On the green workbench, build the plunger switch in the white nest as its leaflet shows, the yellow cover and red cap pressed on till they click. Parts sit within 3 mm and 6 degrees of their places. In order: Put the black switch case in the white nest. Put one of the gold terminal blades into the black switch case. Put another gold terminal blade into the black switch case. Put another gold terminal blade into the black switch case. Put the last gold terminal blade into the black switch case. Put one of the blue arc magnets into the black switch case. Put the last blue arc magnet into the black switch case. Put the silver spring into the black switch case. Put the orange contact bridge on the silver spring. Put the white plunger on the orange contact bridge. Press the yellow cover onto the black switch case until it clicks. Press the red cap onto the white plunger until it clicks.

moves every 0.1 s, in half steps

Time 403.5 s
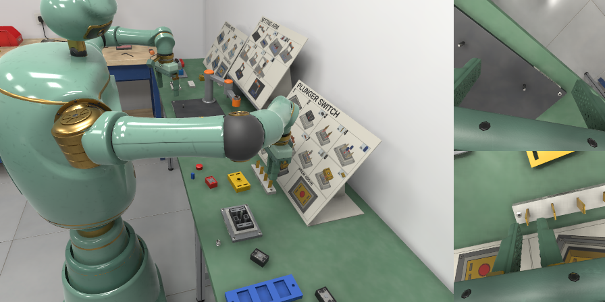C534 R542645432500600500471500596019e510573369 L441632555500600500431500572110e370580567

R499532497
R499534497e502510505
R498528499e502508505
R500518500
R500510500
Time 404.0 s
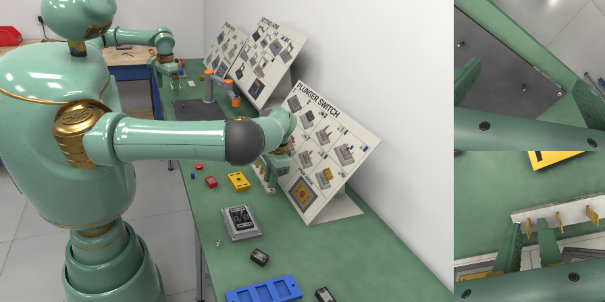C534 R542653431500600500471500596019e510577370 L441632555500600500431500572110e370580567

hold
hold
R498498499500500500481
hold
hold
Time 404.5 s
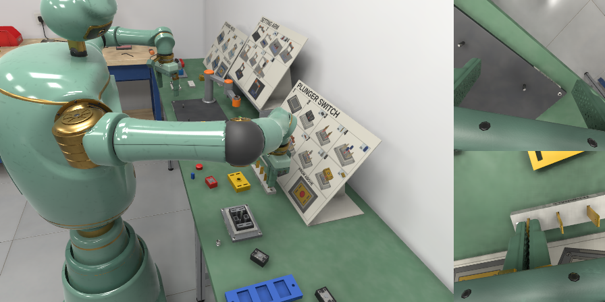C534 R542653431500600500471500596002e510577370 L441632555500600500431500572110e370580567

hold
R498496499
R498478499
R497458496
R489444477
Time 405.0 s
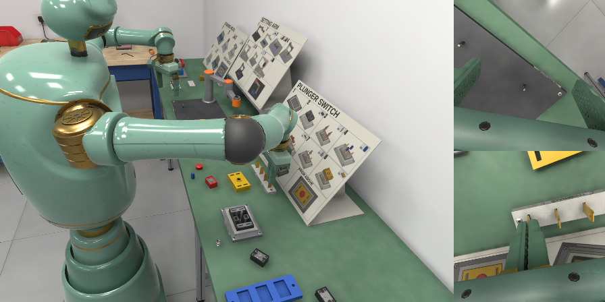C534 R542649431500600500471500596001e510574369 L441632555500600500431500572110e370580567

R480438456
R472448436
R465460422
R462472416
R459482412
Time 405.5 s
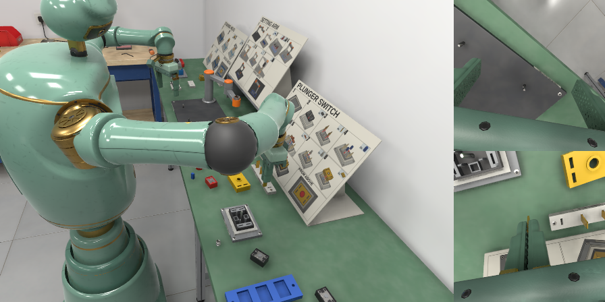C534 R534636414501600500471500596001e503567349 L441632555500600500431500572110e370580567

R459492412
R461498413
R464504424
R470512436
R478522455
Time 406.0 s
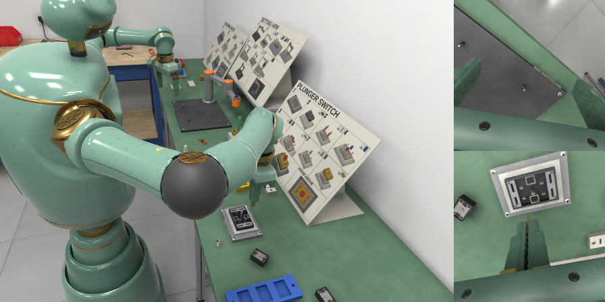C534 R524637392501600500471500596001e491571328 L441632555500600500431500572110e370580567

R487524473
R495516488
hold
hold
hold
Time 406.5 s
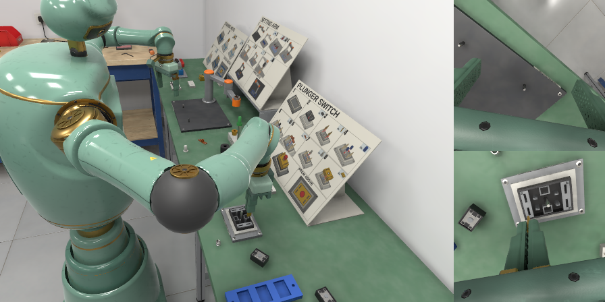C534 R522640389500600500471500596001e489573326 L441632555500600500431500572110e370580567

R500514500
R500528500499500497500
R498528499
R498520499
R499512497
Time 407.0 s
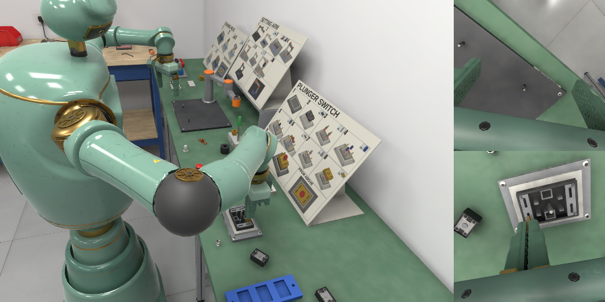C534 R522646389501600499471501596001e490575326 L441632555500600500431500572110e370580567

R500508500
R500508500
R500508500
R498512499
R498516499
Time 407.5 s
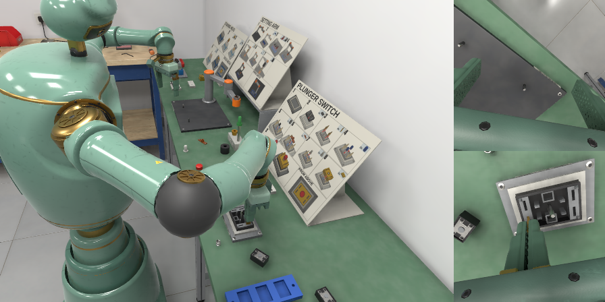C534 R522649389501600499471501596001e490576326 L441632555500600500431500572110e370580567

R500512500
hold
hold
R498498499500500500515
R498498499500500500513
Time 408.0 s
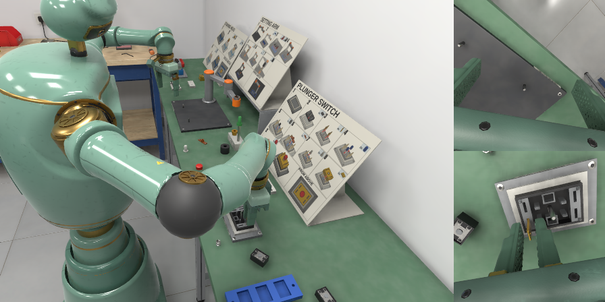C534 R522650389501600499471501596016e491577327 L441632555500600500431500572110e370580567

hold
R500500500
R500496500
R499474502
R503452508
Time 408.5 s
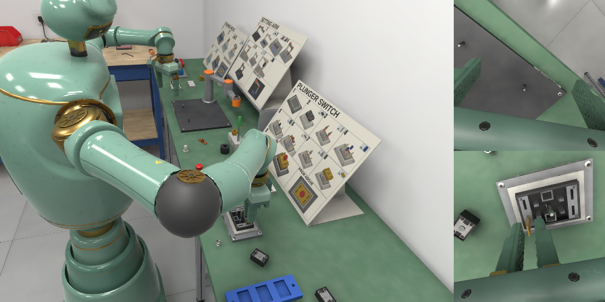C534 R522646389501600499471501596014e490576326 L441632555500600500431500572110e370580567

R512452538e521470529
R523464570e543466562
R527478588e550470579
R529488593502500501505e548478587
R529494593502500501500
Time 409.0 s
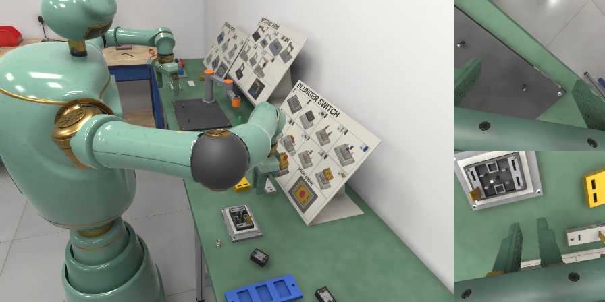C534 R529639410501600499471501596019e500568343 L441632555500600500431500572110e370580567

R529498593
R528504595
R529508593
R527512583
R523516570
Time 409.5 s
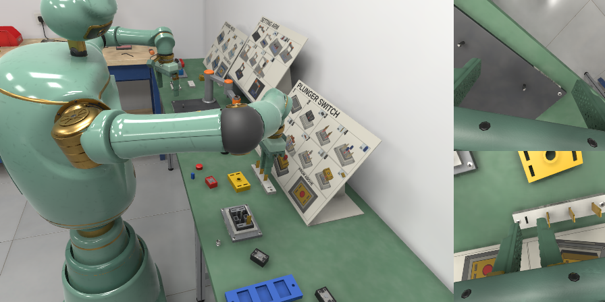C534 R537641434500600499471501596019e509569368 L441632555500600500431500572110e370580567

R515524550
R510526530
R505518512
hold
hold
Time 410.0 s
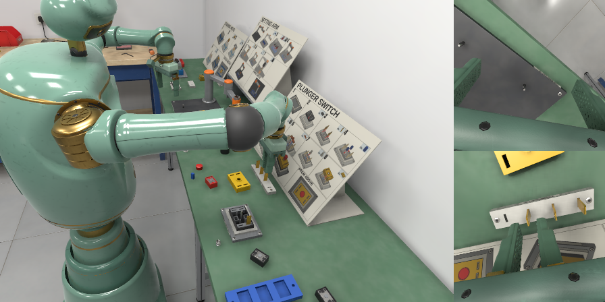C534 R539645440500600500471501596019e510572376 L441632555500600500431500572110e370580567

hold
hold
R501516498
R501532498
R498534499
R498528499
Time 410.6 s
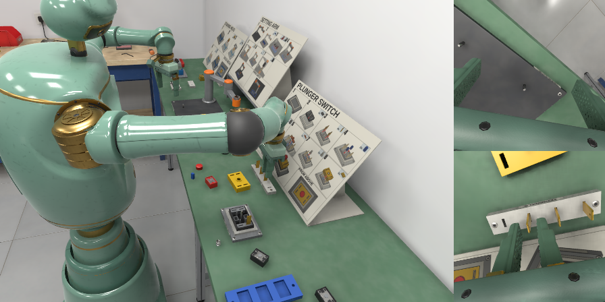C534 R540650440501600500471501596019e511576377 L441632555500600500431500572110e370580567

R498518499
R500508500
hold
hold
R498500499500500500481
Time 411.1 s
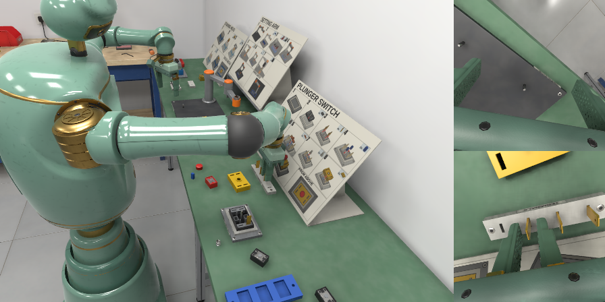C534 R539653440501600500471501596019e511577377 L441632555500600500431500572110e370580567

hold
hold
hold
R500494500
R499474497
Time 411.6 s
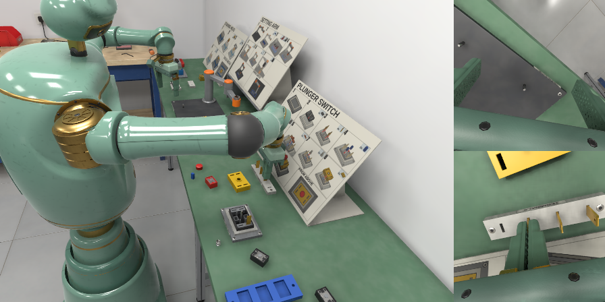C534 R539653440501600500471501596001e511577377 L441632555500600500431500572110e370580567

R496450491
R488436467
R476434441
R466444420
R462460407
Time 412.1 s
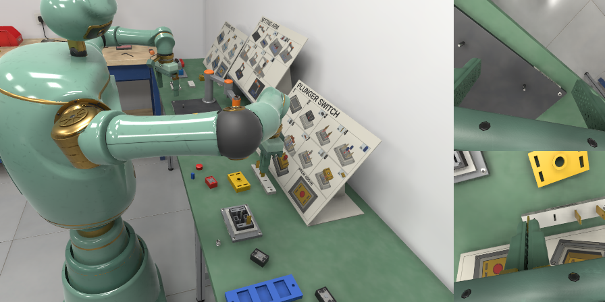C534 R533637426501600500471500596001e508567363 L441632555500600500431500572110e370580567

R458472401
R457480398e458486401
R457488398e453500402
R457496398e448514404
R460504406
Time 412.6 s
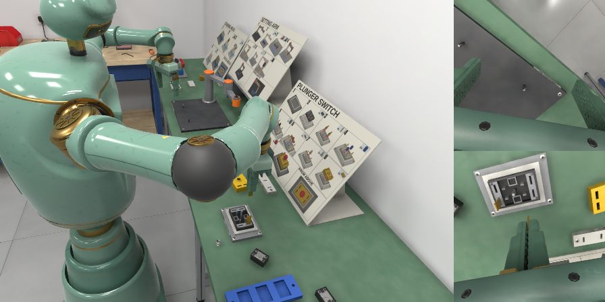C534 R522633399501600501471500596001e495567335 L441632555500600500431500572110e370580567

R465510418
R476520441
R485526463
R493518483
hold
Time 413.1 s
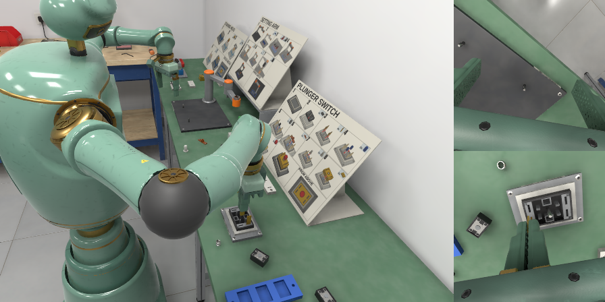C534 R517638387501600500471500596001e486573323 L441632555500600500431500572110e370580567

hold
hold
R498522499
R498544499
R500540500
R500524500
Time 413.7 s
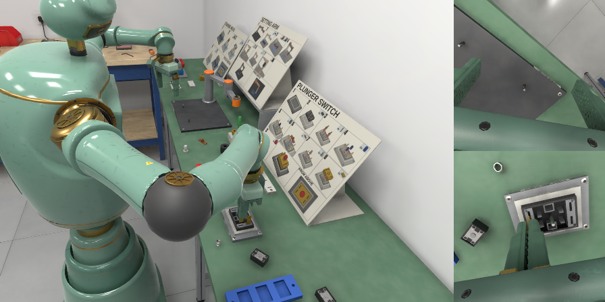C534 R517645387500600500471501596001e487575323 L441632555500600500431500572110e370580567

R498512499
R498508499
R500508500
R500508500
R498512499
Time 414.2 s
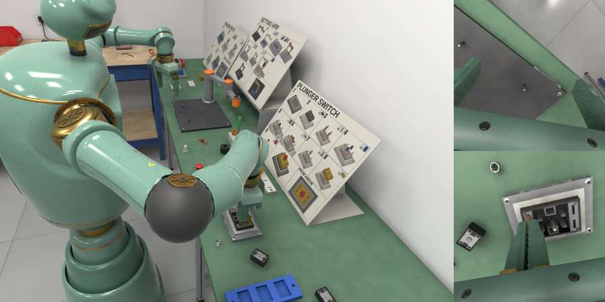C534 R517647387500600500471500596001e488576324 L441632555500600500431500572110e370580567

R498516499
R500512500
hold
hold
R498498499500500500514
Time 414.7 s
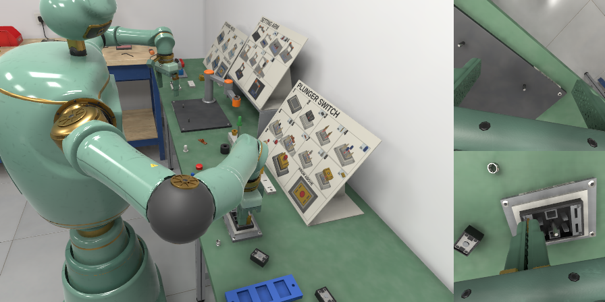C534 R517650387500600500471500596001e488576324 L441632555500600500431500572110e370580567

R498498499500500500513
hold
R500500500
R500496500
R501474503
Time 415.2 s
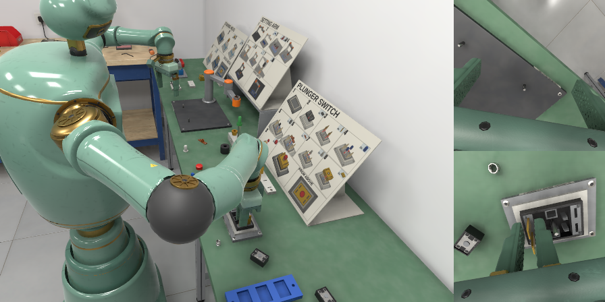C534 R517649387500600500471501596014e488576324 L441632555500600500431500572110e370580567

R503454508
R511454537
R521466569
R527478588e553462578
R527486592500500500505
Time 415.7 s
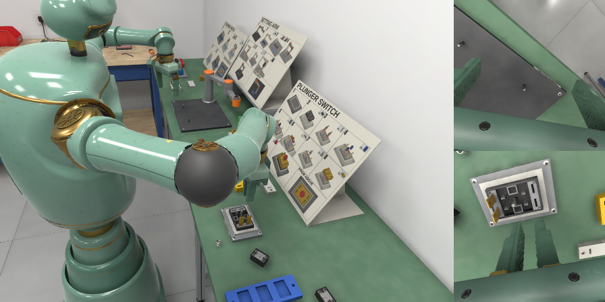C534 R522640403500600499471501596014e496569335 L441632555500600500431500572110e370580567

R527492592
R527496592
R528498595
R528500595
R528506595
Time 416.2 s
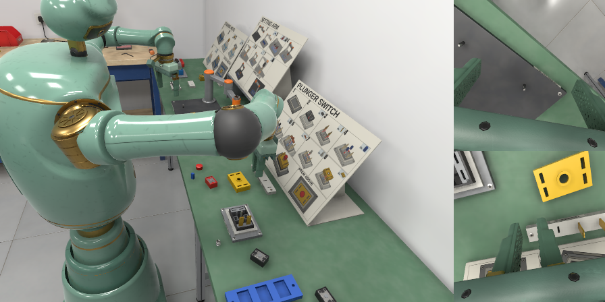C534 R530639426500600499471501596019e507566361 L441632555500600500431500572110e370580567

R528508590
R527512581
R521516569
R515522550
R510526530
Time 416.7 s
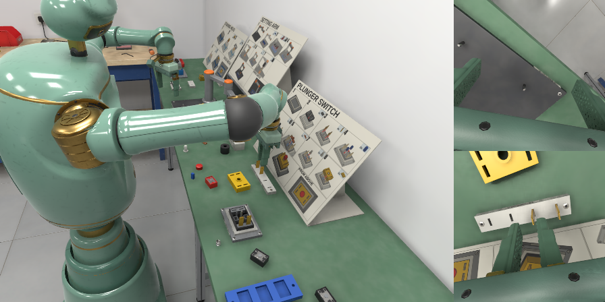C534 R536644448500600499471501596019e510570382 L441632555500600500431500572110e370580567

R505518512
hold
hold
hold
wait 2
R499498497
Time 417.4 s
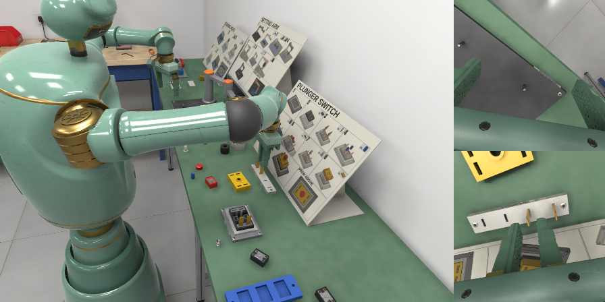C534 R537645449501600500471501596019e510572384 L441632555500600500431500572110e370580567

hold
hold
hold
R500516500
R500532500
R501534498
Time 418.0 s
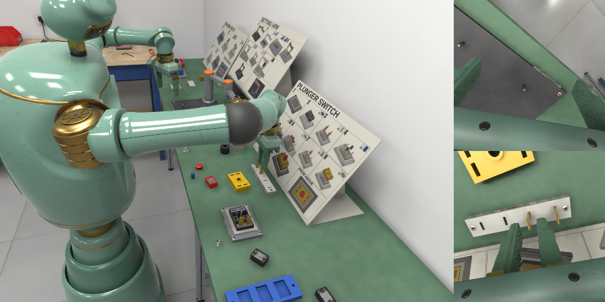C534 R537648448500600500471501596019e510574384 L441632555500600500431500572110e370580567

R500528500
R498518499
R498508499
hold
hold
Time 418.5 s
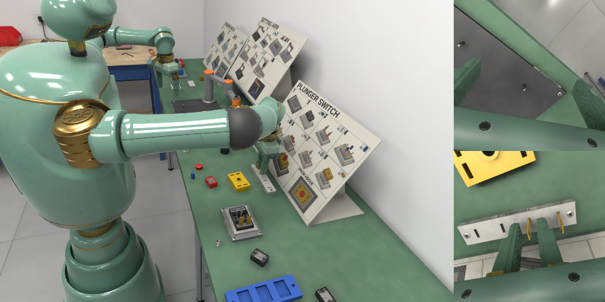C534 R537653448501600500471501596019e510577385 L441632555500600500431500572110e370580567

R498500499502500501481
hold
hold
R500498500
R501494498
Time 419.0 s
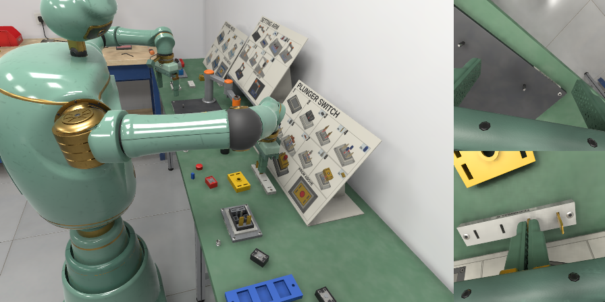C534 R537653448500600500471500596001e511577384 L441632555500600500431500572110e370580567

R501476498
R498454495
R490438475
R480434454
R473444433
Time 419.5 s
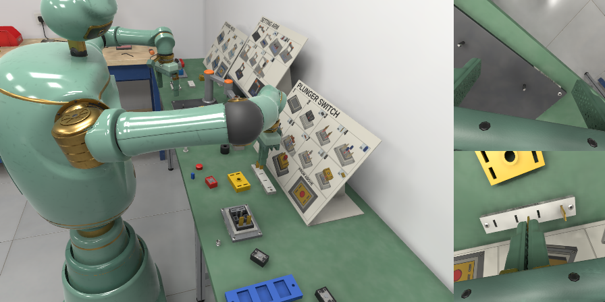C534 R535643445501600501471500596001e510569377 L441632555500600500431500572110e370580567

R467458419
R463470410497500501500
R462478407e473476410
R462486407
R461494409
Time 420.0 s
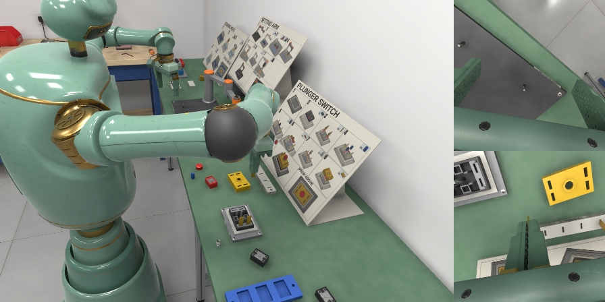C534 R525633420501600500471500596001e503563352 L441632555500600500431500572110e370581567

R464504415
R472512427
R480520450
R488524471
R494518486
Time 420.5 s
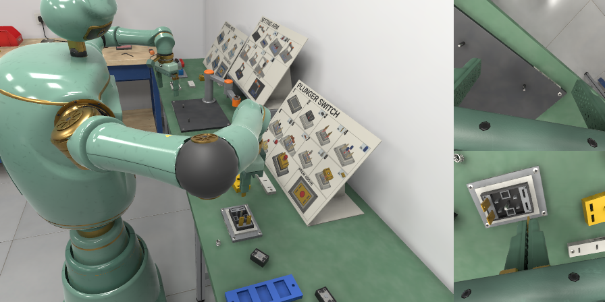C534 R518637403501600500471500596001e496567336 L441632555500600500431500572110e370581567

hold
hold
hold
R498522499
R498542499
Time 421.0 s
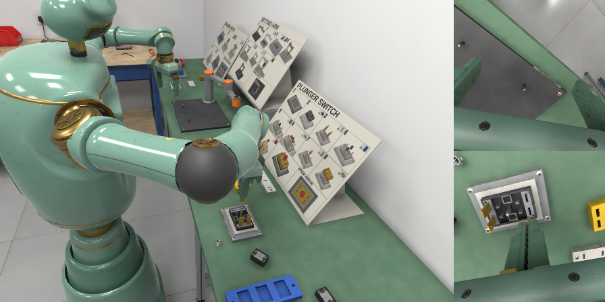C534 R518641403500600499471501596001e496568336 L441632555500600500431500572110e370580567

R498538499501500498500
R500524500
R500514500
R500508500
R501508498
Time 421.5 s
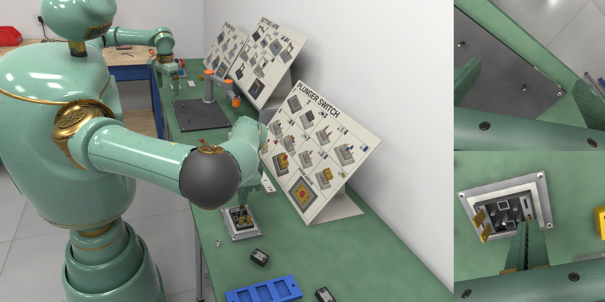C534 R518647403501600500471500596001e497572336 L441632555500600500431500572110e370581567

R498508499
R498512499
R498516499
R500510500
hold
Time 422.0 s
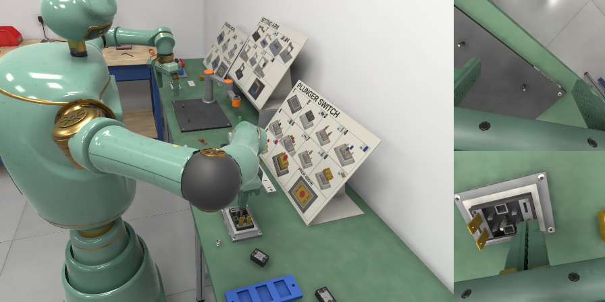C534 R518650403501600500471500596001e498573337 L441632555500600500431500572110e370581567

hold
hold
R498500499500500500514
R498500499500500500513
hold
hold
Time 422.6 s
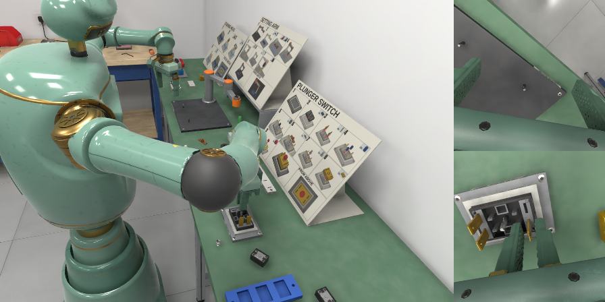C534 R518650403501600500471500596015e498573337 L441632555500600500431500572110e370581567

R502484501
R503460504
R507450526
R517458560
R524472586
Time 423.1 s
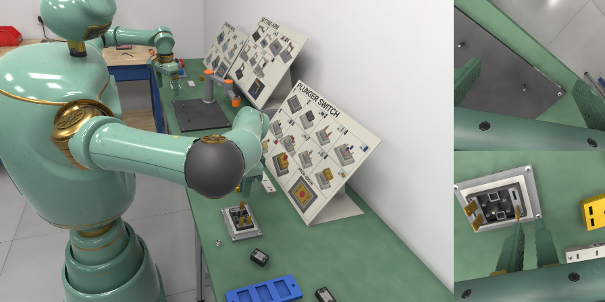C534 R520641409501600500471500596014e500568342 L441632555500600500431500572110e370580567

R527484597
R527492598500500500505
R527496598
R528500599
R528506599
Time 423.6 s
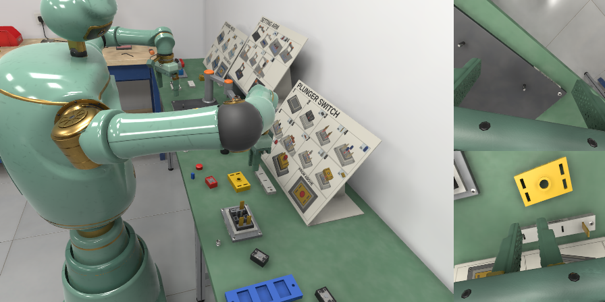C534 R528639436500600499471501596019e508566369 L441632555500600500431500572110e370580567

R525510593
R523514583
R519520565503500499500
R512526542
R507524521
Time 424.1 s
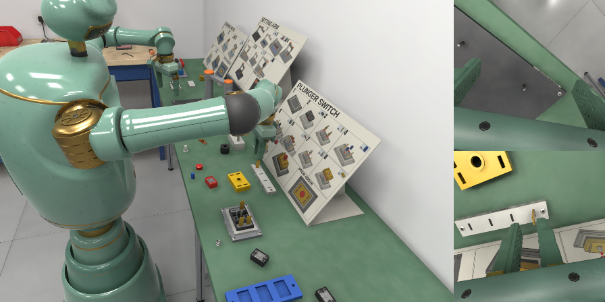C534 R534643456500600500471500596019e509572390 L441632555500600500431500572110e370580567

hold
hold
hold
R501516498
R501532498
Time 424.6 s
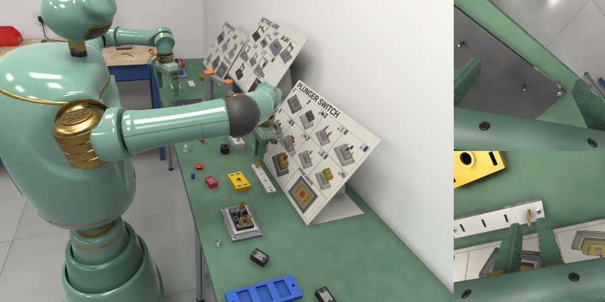C534 R534646457500600500471500596019e509574391 L441632555500600500431500572110e370580567

R500536500
R500528500
R498518499
R498508499
hold
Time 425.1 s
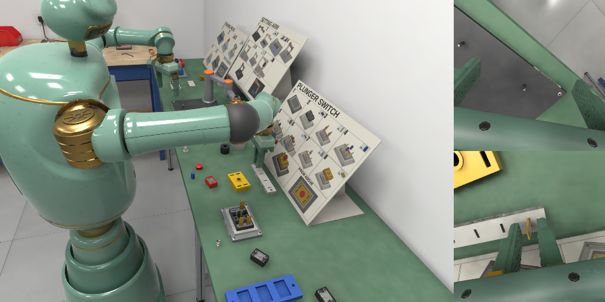C534 R534653457500600500471500596019e510578392 L441632555500600500431500572110e370581567

R500500500
R500500500500500500481
hold
hold
hold
R499494497
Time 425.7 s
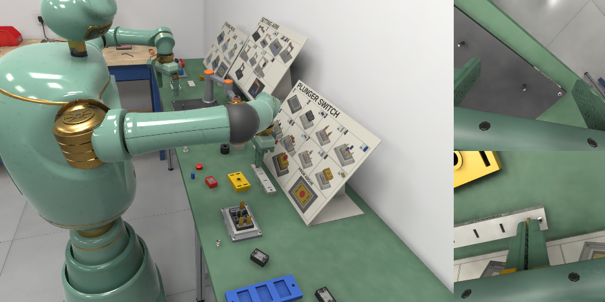C534 R534653457500600500471500596001e510578392 L441632555500600500431500572110e370581567

R499476497e498480499
R498456495
R490442475
R482438451
R474446431
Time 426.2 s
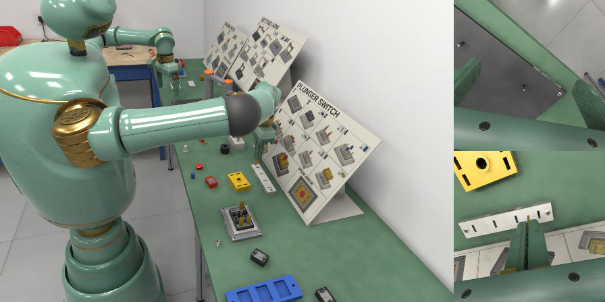C534 R532642452501600500471500596001e509569385 L441632555500600500431500572110e370580567

R470458418
R466470411
R464478408
R464484406
R464488406
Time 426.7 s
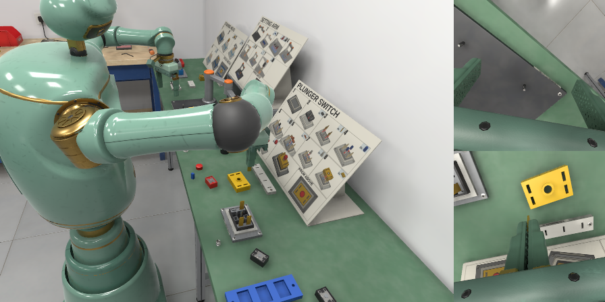C534 R523634428501600501471500596001e506563359 L441632555500600500431500572110e370580567

R464494406
R465500409
R468506417
R473512428
R480520450
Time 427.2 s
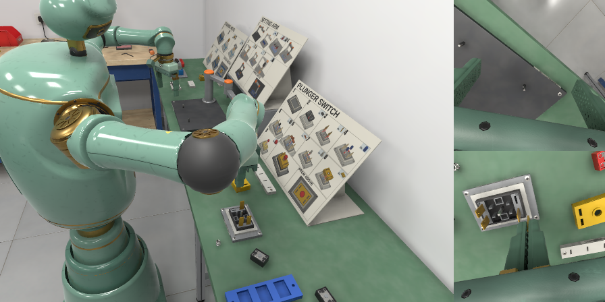C534 R514635405501600501471499596001e496566336 L441632555500600500431500572110e370580567

R488522471
R494516486
hold
R500500500498500499500
hold
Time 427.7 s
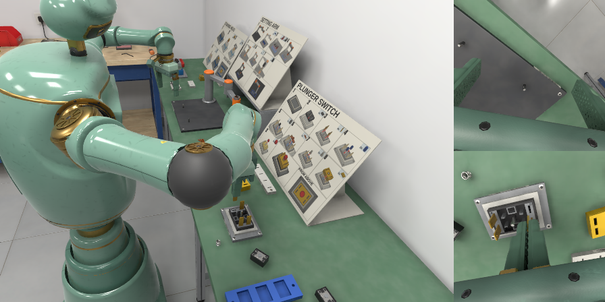C534 R513638401501600500471500596001e494568333 L441632555500600500431500572110e370580567

hold
R501522498
R501542498
R500538500
R500524500
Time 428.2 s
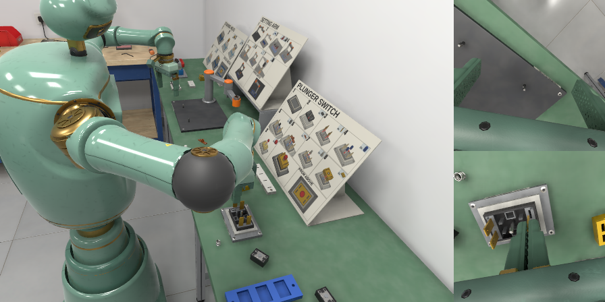C534 R513645401501600499471501596001e496571334 L441632555500600500431500572110e370580567

R498514499
R498508499
R500506500
R500508500
R500514500
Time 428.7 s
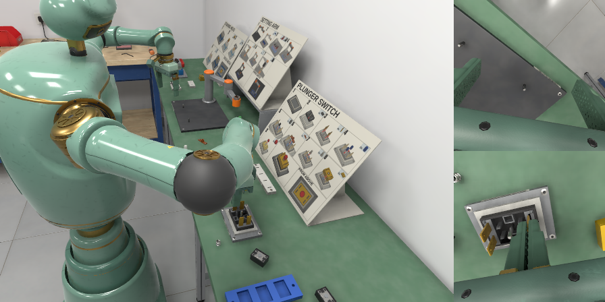C534 R513647401501600500471501596001e496572334 L441632555500600500431500572110e370580567

R500522500
hold
R498502499
hold
hold
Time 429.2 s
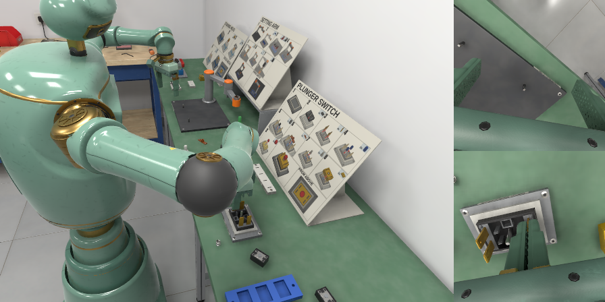C534 R513650401501600500471501596001e496574334 L441632555500600500431500572110e370580567

R501500498500500500514
R501500498500500500513
R500500500
hold
R500494500
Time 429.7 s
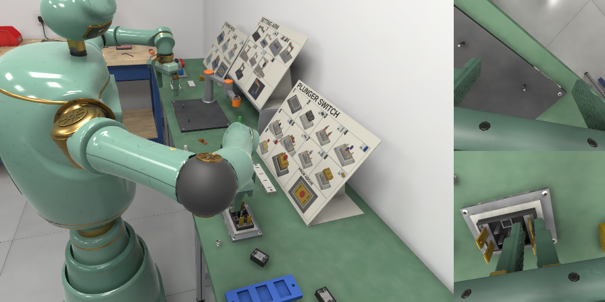C534 R513650401501600500471501596014e496574334 L441632555500600500431500572110e370580567

R500474496500502500500
R504454488500504500500
R514456458500510500500
R525468428500518500500
R532482411500520500500
